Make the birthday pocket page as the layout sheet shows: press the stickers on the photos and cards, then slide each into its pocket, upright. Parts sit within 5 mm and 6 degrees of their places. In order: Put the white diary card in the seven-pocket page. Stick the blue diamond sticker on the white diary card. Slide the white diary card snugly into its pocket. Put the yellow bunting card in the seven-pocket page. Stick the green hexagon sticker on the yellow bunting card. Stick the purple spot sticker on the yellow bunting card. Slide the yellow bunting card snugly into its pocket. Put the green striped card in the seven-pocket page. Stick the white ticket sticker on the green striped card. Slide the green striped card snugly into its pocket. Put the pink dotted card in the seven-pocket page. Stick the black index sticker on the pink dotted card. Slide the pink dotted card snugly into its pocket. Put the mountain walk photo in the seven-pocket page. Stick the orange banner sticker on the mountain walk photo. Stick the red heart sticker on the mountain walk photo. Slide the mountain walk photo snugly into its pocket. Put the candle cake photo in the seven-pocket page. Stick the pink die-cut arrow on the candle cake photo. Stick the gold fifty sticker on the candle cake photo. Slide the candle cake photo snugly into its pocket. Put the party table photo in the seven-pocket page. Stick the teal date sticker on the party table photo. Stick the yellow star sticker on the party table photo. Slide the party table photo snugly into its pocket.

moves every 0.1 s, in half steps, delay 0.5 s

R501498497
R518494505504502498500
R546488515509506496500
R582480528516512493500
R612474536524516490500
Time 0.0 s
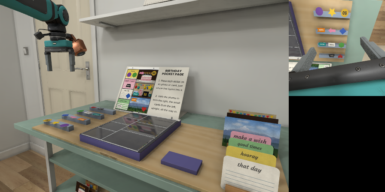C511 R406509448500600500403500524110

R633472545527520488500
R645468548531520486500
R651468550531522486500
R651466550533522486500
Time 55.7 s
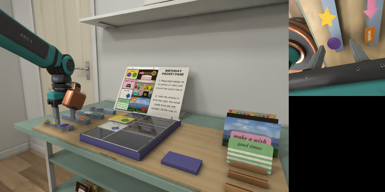C511 R419561425500600500549500587061

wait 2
R502506499
R503516501500502500500
R501522502
R501522502
R501514502
hold
R500502500
hold
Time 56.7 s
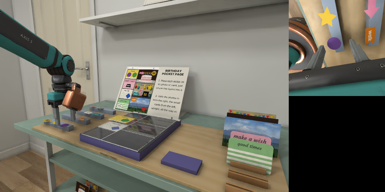C511 R419562425500600500549500587061

R499498498502500499497
hold
R499498498500500500497
hold
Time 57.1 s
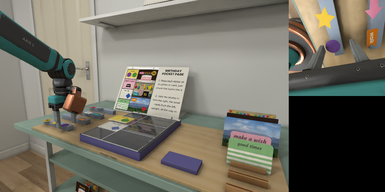C511 R419565425500600500550500587061

R499498498500500500497
hold
R502498499502500499497
hold
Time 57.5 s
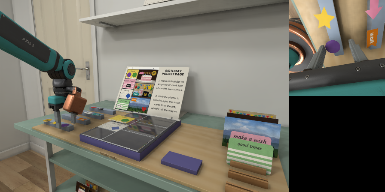C511 R419565425500600501550500587058

R499498498500500500497
hold
R499498498500500500497
hold
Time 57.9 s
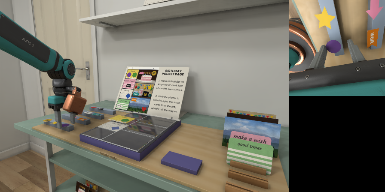C511 R419565425500600500550500587052

R501498497500500500497
hold
R500498500500500500497
hold
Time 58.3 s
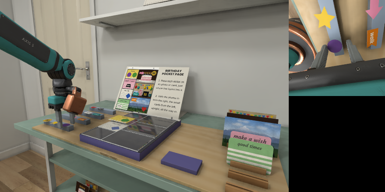C511 R419565425500600501550500587046

R500496500500500500497
hold
R499488498500500500497
R499470498
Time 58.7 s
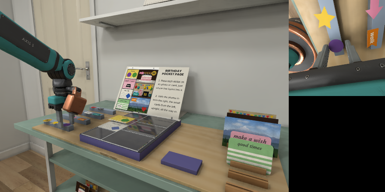C511 R419565425500600500550500587040

R514452503
R542440510
R577446521
R608462532
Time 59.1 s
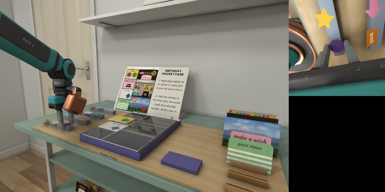C511 R419565425500600500550500587036

R627480536
R637492539
R642496541
R642498541
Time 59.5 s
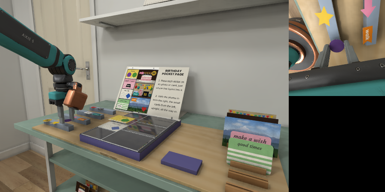C511 R421559426500600500550500587035

R640500541
R634502537
R612510532
R577524521
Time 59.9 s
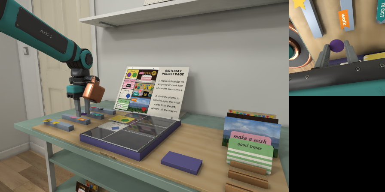C511 R438555431499600500550500587035

R542528512
hold
hold
hold
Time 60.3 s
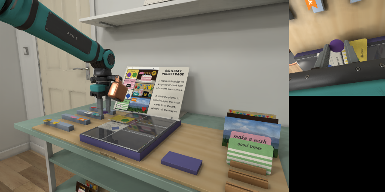C511 R459555438499600500550500587035

R499500498
hold
hold
hold
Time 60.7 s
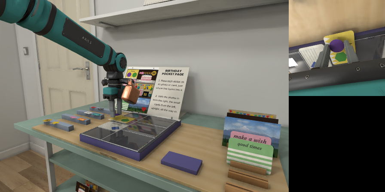C511 R469559441500600500550500587035

hold
hold
R497498499
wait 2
R497502499
R497508499500498500500
R497512499
R497510499
R497506499
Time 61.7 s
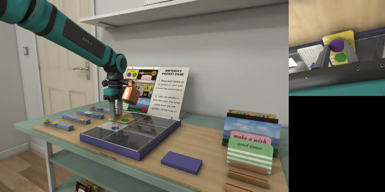C511 R469559441500600500550500587035

R497502499500500500503
hold
hold
R499496498
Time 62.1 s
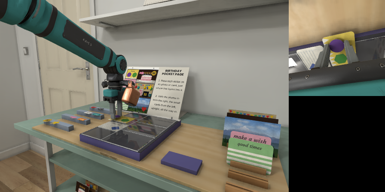C511 R469561441500600500549500587035

R499492498
R499490498
R499490498500500500462
R507494495
R512498493
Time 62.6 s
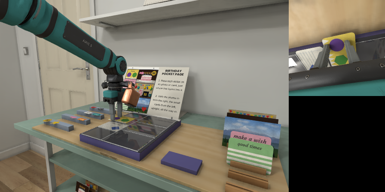C511 R469562441500600500549500587038

R511500491
R508502494
R503506497
R499508498
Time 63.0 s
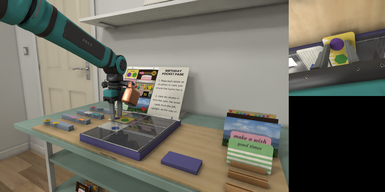C511 R469561441500600500549500587026

hold
hold
hold
hold
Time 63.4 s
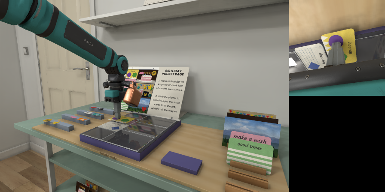C511 R471561440500600500549500587000

hold
hold
R497500499
R492488506
R485476511
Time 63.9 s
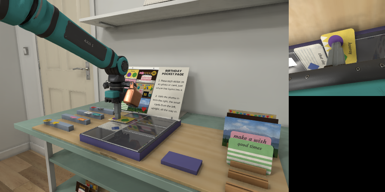C511 R471562440500600500549500587000

R478474520
R475482522501500497540
R479492518500500500540
R485498511500500500540
R493498503500500500540
R496496502500500500538
R497496499
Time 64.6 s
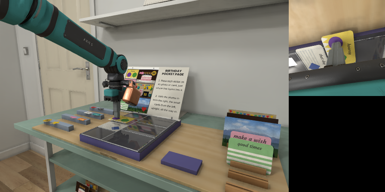C511 R469560442500600500549500587000

hold
R499498498
hold
hold
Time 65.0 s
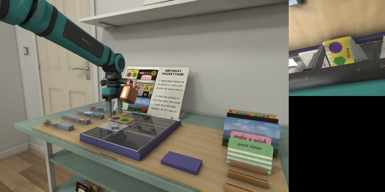C511 R467559444500600500549500587070

R499506498
R499512498
R499518498
R499518498502498499500
R499512498
R499506498
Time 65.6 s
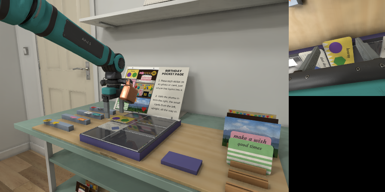C511 R467559444500600500549500587088

hold
hold
R499498498500500500497
hold
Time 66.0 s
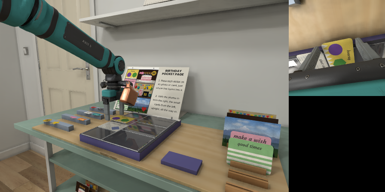C511 R467562444500600500549500587088

R499498498500500500497
hold
R500498500500500500497
hold
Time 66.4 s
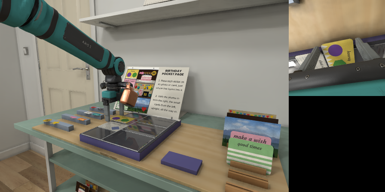C511 R467562444500600501548499588088

R500496500500500500497
hold
R497496499500500500497
hold
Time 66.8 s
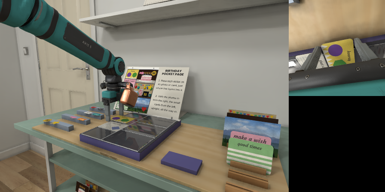C511 R467562444500600500548500588080

R497498499500500500497
R499498498
R498496501
R493484514
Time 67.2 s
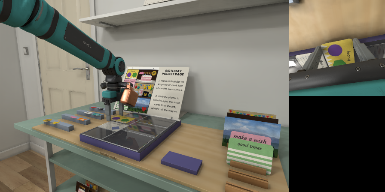C511 R467562444500600500548500588076

R487472534503502501500
R476472569503502503500
R467482599505502507500
R462492617503502507500
R462498619503502507500
R472504595
R485508565504500505500
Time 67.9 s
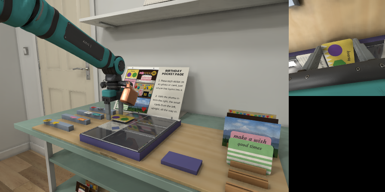C511 R466561446500600500548500587076

R495508535
hold
R498500505
R498498501
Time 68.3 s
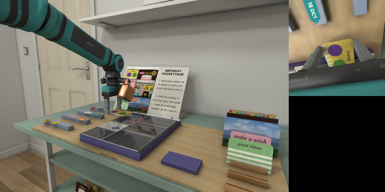C511 R461559462497600502550500587076

hold
hold
R499502498
R500506500
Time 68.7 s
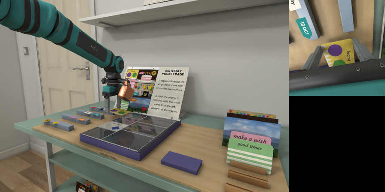C511 R460560470495600503550500587076

R502508499498500501500
R502508499
R503504497
R506500493
R511498491
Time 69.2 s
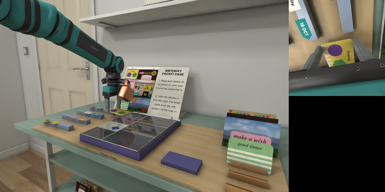C511 R459561470495600504550499587076

R519498488499500498500
R531500480498500495500
R543502473497500493500
R555502465497500493500
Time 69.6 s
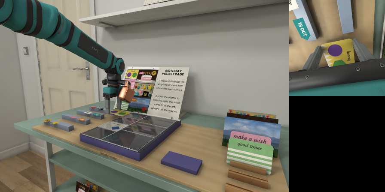C511 R460562470494600503550500587076

R560502463497500493500
R556502464
R549500468498500495500
R533498477
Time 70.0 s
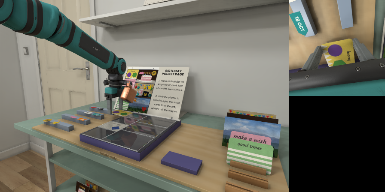C511 R463562469496600502550500587076

hold
hold
R501498497
hold
